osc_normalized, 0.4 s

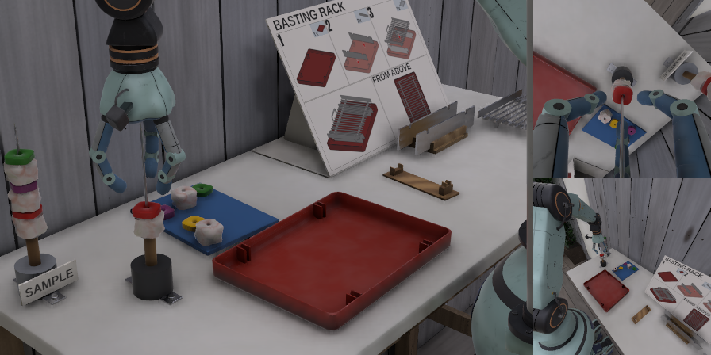R 421 321 172, 0 0 -100, 100 9 0, 47, tips 0 -32 146, 27 16 146, -27 16 146. Base. Camera -360 940 618, 61 -67 -41, -74 -67 -1

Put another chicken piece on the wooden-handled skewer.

[0.183, -0.263, 0.128, 0.001, -0.002, -0.260, 0.25, 0.000, -0.009, 0.000, 0.009, 0.006, 0.000, -0.009, 0.006, 0.000, 0.000, 0.000, 0.000]
